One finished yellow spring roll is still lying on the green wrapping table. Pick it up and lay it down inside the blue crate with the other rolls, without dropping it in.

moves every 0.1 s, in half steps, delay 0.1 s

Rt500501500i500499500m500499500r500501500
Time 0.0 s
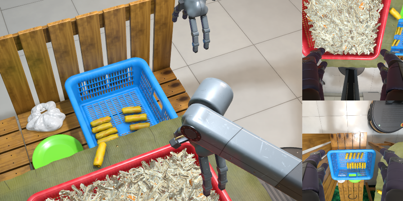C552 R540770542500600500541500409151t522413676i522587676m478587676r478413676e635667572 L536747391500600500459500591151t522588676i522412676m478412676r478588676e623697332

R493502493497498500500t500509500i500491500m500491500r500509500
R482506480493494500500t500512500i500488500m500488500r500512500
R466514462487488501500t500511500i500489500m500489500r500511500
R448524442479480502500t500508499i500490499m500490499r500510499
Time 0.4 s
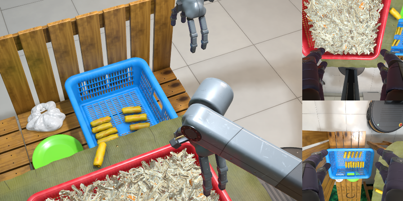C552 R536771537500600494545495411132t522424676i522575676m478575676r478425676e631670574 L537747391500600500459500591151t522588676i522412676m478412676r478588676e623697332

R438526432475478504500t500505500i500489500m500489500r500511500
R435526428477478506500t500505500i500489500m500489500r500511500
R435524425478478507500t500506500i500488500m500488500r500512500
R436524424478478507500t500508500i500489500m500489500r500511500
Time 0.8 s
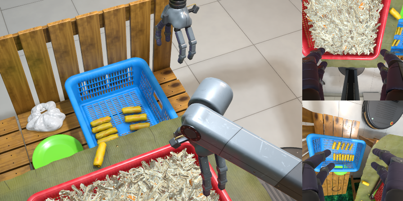C552 R521777521500597476560481422111t522432676i522562676m478562676r478438676e616685578 L536747391500600500459500591151t522588676i522412676m478412676r478588676e623697332

R435524425481478506500t500508500i500489500m500489500r500511500
R437526427484478506500t500508500i500488500m500488500r500512500
R438522428484480506500t500509500i500488500m500488500r500512500
R443518431487482505500t500509500i500488500m500488500r500512500
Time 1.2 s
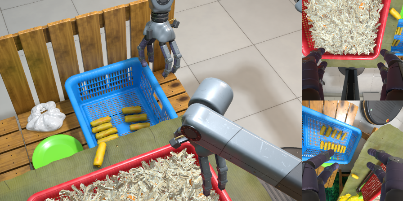C552 R507782504502593463573474437087t522442676i522548676m478548676r478452676e600707577 L536747391500600500459500591151t522588676i522412676m478412676r478588676e623697332

R445516435491484506500t500509500i500488500m500488500r500512500
R447516436497484505500t500509500i500488500m500488500r500512500
R448516435498484503500t500512500i500495500m500495500r500505500e435588443
R444514429500484503500t500512500i500495500m500495500r500505500e433574429
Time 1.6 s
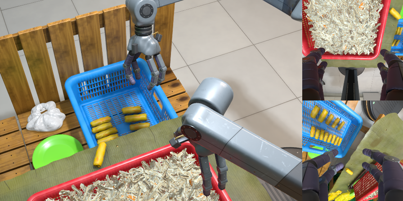C552 R496786490505591459581472448062t522454676i522535676m478535676r478464676e586731567 L536747391500600500459500591151t522588676i522412676m478412676r478588676e623697332

R441512424505484503500t500512500e427560415
R441516417509482504500t500502500i500493499m500493499r500507499
R440514414517480504500t500501500i500499500m500499500r500501500
R440514414523480506500t500504499i500496499m500496499r500504499
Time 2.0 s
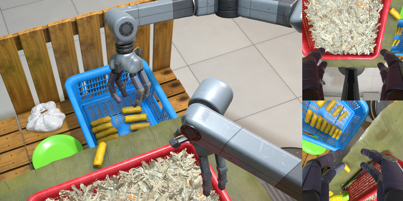C552 R483789472510593466588476459049t522463676i522531676m478531676r478469676e569741545 L536747391500600500459500591151t522588676i522412676m478412676r478588676e623697332

R441516413524480507500t500512498i500488497m500488497r500512497
R446520413528480509500t500504500i500502500m500502500r500499500
R447526415528480512500
R450536419525480513500t500496501i500508502m500508502
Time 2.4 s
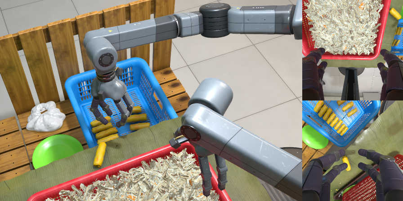C552 R469795451508599488596489473043t522469676i522531675m478531675r478470675e555738517 L536747391500600500459500591151t522588676i522412676m478412676r478588676e623697332

R452548425521480515500r500496501
R461554441517482514500
R471556461511488512500
R483548479506494509500
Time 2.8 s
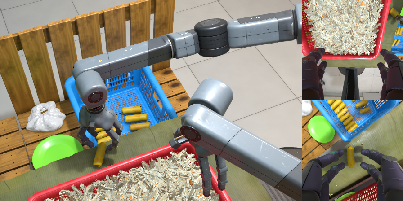C552 R462805440502600499599497483046t522467676i522533676m478533676r478468676e552734493 L536747391500600500459500591151t522588676i522412676m478412676r478588676e623697332

R492534494
R496518502
hold
hold
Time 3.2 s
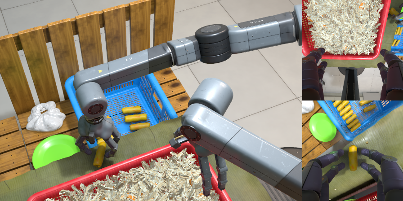C552 R461810439500600500599500484046t522467676i522533676m478533676r478468676e553735491 L536747391500600500459500591151t522588676i522412676m478412676r478588676e623697332

R500500500
Rt500501500i500498500m500498500r500502500
R500502497t500503500i500495499m500495499r500505499
R499504494t500501500i500499500m500499500r500501500
R500504493499498502500t500504499i500494498m500494498r500506498
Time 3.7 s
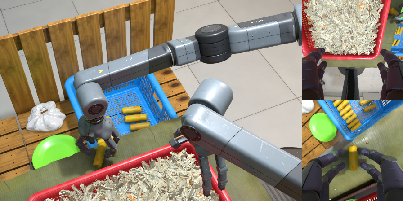C552 R461810439500600500599500484042t522469676i522530676m478530676r478470676e553735490 L536747391500600500459500591151t522588676i522412676m478412676r478588676e623697332

R500504493t500511497i500484495m500484495r500516495
R500506493t500501500i500499500m500499500r500501500
R500506493t500498501i500504502m500504502r500496502
R501508496497500500500
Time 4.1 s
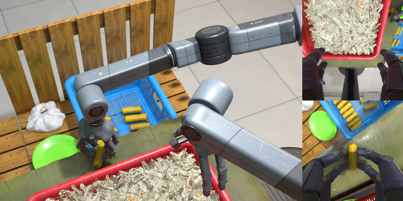C552 R461812437500600499599500485029t522474675i522523674m478523674r478477674e553735489 L536747391500600500459500591151t522588676i522412676m478412676r478588676e623697332

R501508496
R501508496
R499508494
R500510497
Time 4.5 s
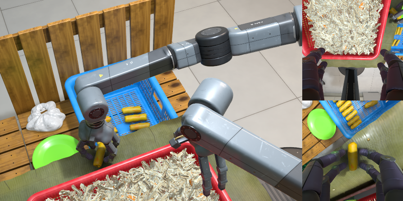C552 R461814436500600498599500485038t522471676i522528676m478528676r478472676e553735488 L536747391500600500459500591151t522588676i522412676m478412676r478588676e623697332

R501510498
R501510498
R500508500
R500508500
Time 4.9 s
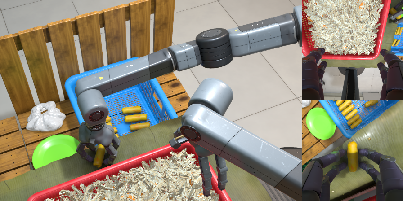C552 R461816435500600498599500485038t522471676i522528676m478528676r478472676e554736487 L536747391500600500459500591151t522588676i522412676m478412676r478588676e623697332

R500510500
R500514500
R500500500
hold
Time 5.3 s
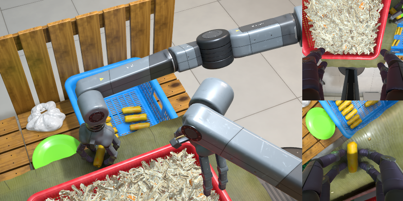C552 R461816435500600498599500485037t522471676i522528675m478528676r478472676e554736486 L537746391500600500459500591151t522588676i522412676m478412676r478588676e623697332

hold
hold
hold
hold
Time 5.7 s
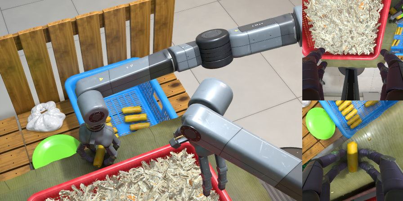C552 R461816435500600498599500485038t522471676i522528676m478528676r478472676e554736486 L536747391500600500459500591151t522588676i522412676m478412676r478588676e623697332

R499498502t500507500i500493500m500492500r500508500
Rt500511500i500489500m500489500r500511500
R500496500t500501500i500498500m500498500r500502500
R500496500t500503499i500495498m500494498r500506498
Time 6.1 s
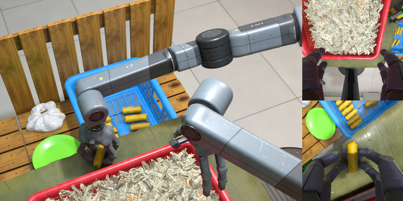C552 R461816435500600498599500485025t522478676i522522676m478522677r478478676e553736487 L536747391500600500459500591151t522588676i522412676m478412676r478588676e623697332

Rt500504499i500494498m500493498r500507498
hold
hold
R500496500
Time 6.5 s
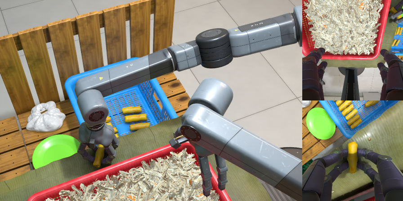C552 R461816435499600498599500485021t522479676i522520675m478520676r478480676e553736487 L536747391500600500459500591151t522588676i522412676m478412676r478588676e623697332

R500490500
R500480500
R500466500i500496499
R500454500
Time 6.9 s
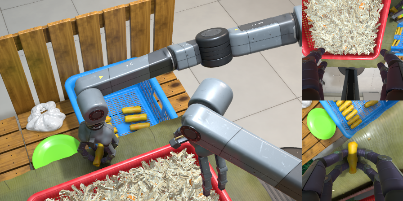C552 R460811435499600498599500485021t522480676i522520675m478520676r478480676e553735489 L536747391500600500459500591151t522588676i522412676m478412676r478588676e623697332

R502456501
R502468501
R500484500
hold
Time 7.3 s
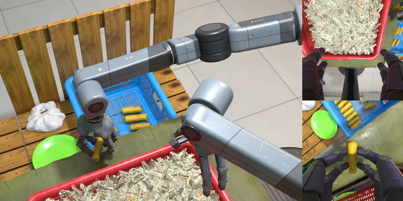C552 R460804436499600498599500485020t522480676i522519675m478520676r478480676e552733491 L536747391500600500459500591151t522588676i522412676m478412676r478588676e623697332

hold
R501496516
R503496538
R501498569500502503500
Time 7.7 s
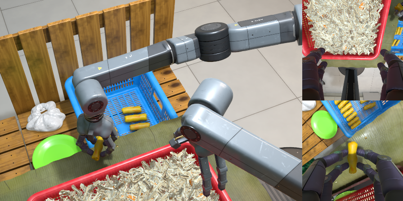C552 R461804438499600498599500485020t522480676i522519675m478520676r478480676e552734495 L536747391500600500459500591151t522588676i522412676m478412676r478588676e623697332

R496502593
R496508604
R497516603500500500500
R496528600
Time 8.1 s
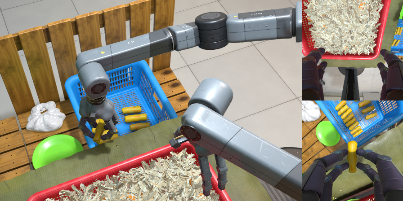C552 R460805458498600499599502484020t522480676i522519675m478520676r478480676e554737513 L536747391500600500459500591151t522588676i522412676m478412676r478588676e623697332

R499538597
R502548594500502503500
R504554588
R508556586502500504500
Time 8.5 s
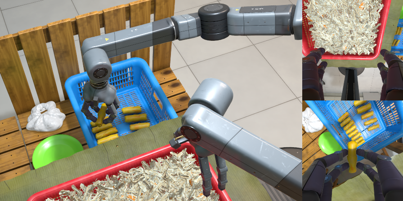C552 R460815479496600499598504483020t522480676i522519675m478520676r478480676e559740526 L536747391500600500459500591151t522588676i522412676m478412676r478588676e623697332

R511556586503500507500
R513558587503502509500
R515558586503502509500
R515556586503500509500
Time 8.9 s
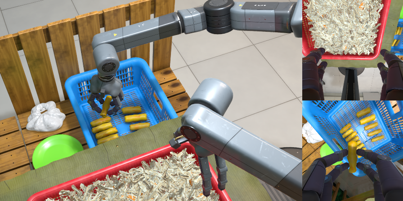C552 R462828499491600501598509483020t522480676i522519675m478520676r478480676e566744539 L536747391500600500459500591151t522588676i522412676m478412676r478588676e623697332

R515556586503500509500
R515556586503502509500
R517556585505502511500
R515558586505502511500
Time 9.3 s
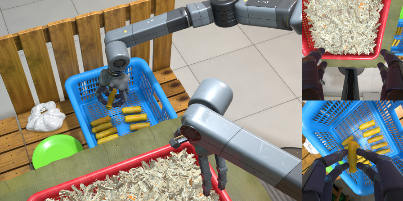C552 R465842521483598505597518482020t522480676i522519675m478520676r478480676e573745549 L536747391500600500459500591151t522588676i522412676m478412676r478588676e623697332

R517560585503502509500
R516562582502502511500
R514564581504502512500
R513570575505500511500
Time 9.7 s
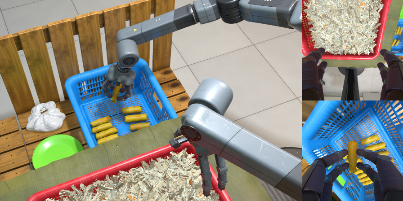C552 R468854537476597507595525481020t522480676i522519675m478520676r478480676e579747554 L536747391500600500459500591151t522588676i522412676m478412676r478588676e623697332

R511574571503500509500
R511582561501502508500
R508586552501502508500
R505580535503500507500
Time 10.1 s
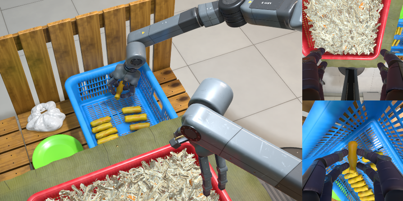C552 R470872552470595509593531481020t522480676i522519675m478520676r478480676e581755551 L536747391500600500459500591151t522588676i522412676m478412676r478588676e623697332

R502566518
R501546506
R499528502
R498512499
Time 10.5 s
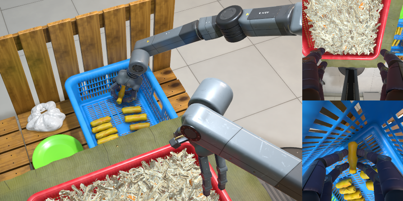C552 R470885557468594510592533482020t522480676i522519675m478520676r478480676e579763542 L536747391500600500459500591151t522588676i522412676m478412676r478588676e623697332

hold
hold
hold
hold
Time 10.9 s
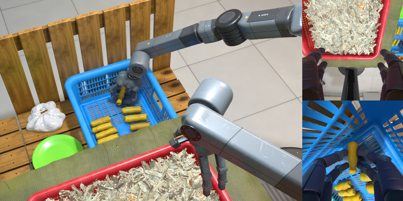C552 R470886556468594510592534482020t522480676i522519675m478520676r478480676e579763541 L536747391500600500459500591151t522588676i522412676m478412676r478588676e623697332

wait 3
R498500499
R498504499502500501500
R498508499
R499510502
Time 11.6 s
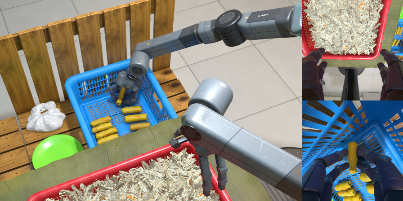C552 R470886556467594510592534482020t522480676i522519675m478520676r478480676e578764540 L536747391500600500459500591151t522588676i522412676m478412676r478588676e623697332

R499510502
R500510500
R501510498
R499510502
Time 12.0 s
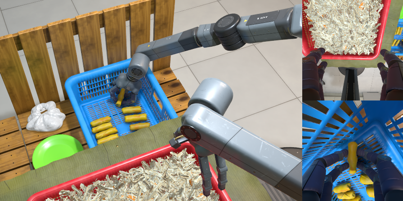C552 R470889556467594510592534482020t522480676i522519675m478520676r478480676e577765536 L536747391500600500459500591151t522588676i522412676m478412676r478588676e623697332

R499512502m500496499
R500498500
hold
R500500500t500503499
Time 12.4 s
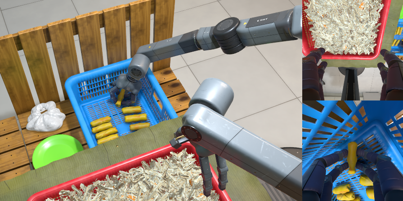C552 R470889556467594510592534482020t522480676i522519675m478518675r478480676e577765535 L536747391500600500459500591151t522588676i522412676m478412676r478588676e623697332

hold
hold
hold
hold
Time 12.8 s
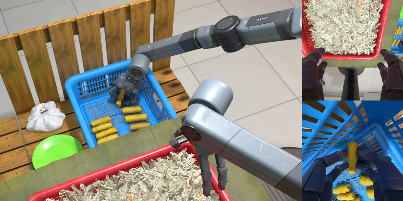C552 R470889556467594510592534482020t522480676i522519675m478518675r478480676e577765535 L536747391500600500459500591151t522588676i522412676m478412676r478588676e623697332

R500498500499500502500t500499500i500501500m500501500r500501499
R500496500t500492500i500509501m500509501r500493500
R502494501t500487500i500515501m500515501r500486500
R502490501t500488500i500514500m500515500r500486500
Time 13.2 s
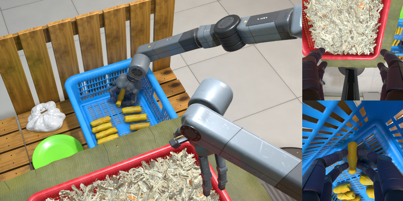C552 R470888556466594510592535482034t522473676i522526676m478524676r478474676e578765537 L536747391500600500459500591151t522588676i522412676m478412676r478588676e623697332

R503482500i500509500m500514500r500491500
R507464497m500508500
R511446498i500501500m500501500
R514422498
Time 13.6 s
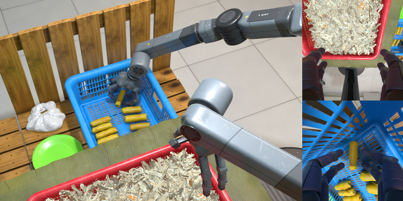C552 R471881556466594510592535482050t522466676i522535676m478537676r478465676e581759548 L536747391500600500459500591151t522588676i522412676m478412676r478588676e623697332

R515402496
R515392496
R515390493m500499500
R513388495
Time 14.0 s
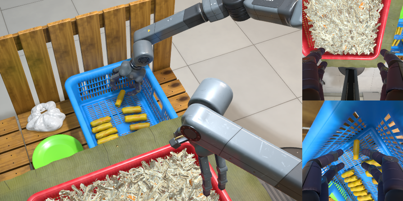C552 R474862555466593511592536482050t522465676i522535676m478535676r478465676e586742564 L536747391500600500459500591151t522588676i522412676m478412676r478588676e623697332

R515390496
R512404496
R508422496
R504446498
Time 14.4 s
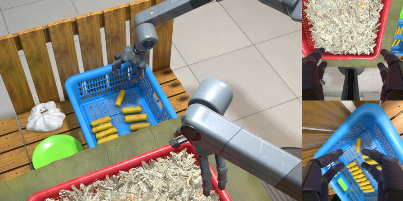C552 R477840554466593510592535482050t522465676i522535676m478535676r478465676e591728571 L536747391500600500459500591151t522588676i522412676m478412676r478588676e623697332

R503468500
R501484498
hold
hold
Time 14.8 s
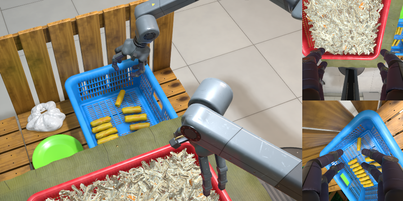C552 R478833554466594510592535482050t522465676i522535676m478535676r478465676e592726572 L536747391500600500459500591151t522588676i522412676m478412676r478588676e623697332

hold
hold
hold
hold
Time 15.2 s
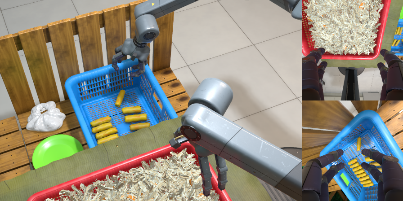C552 R478833554467594510592535482050t522465676i522535676m478535676r478465676e592726572 L536747391500600500459500591151t522588676i522412676m478412676r478588676e623697332

hold
hold
hold
hold
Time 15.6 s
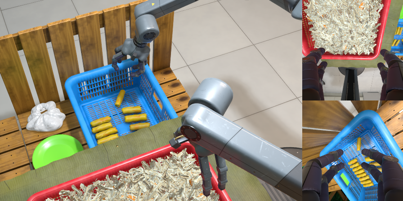C552 R478833554467594510592535482050t522465676i522535676m478535676r478465676e592726572 L536747391500600500459500591151t522588676i522412676m478412676r478588676e623697332

done
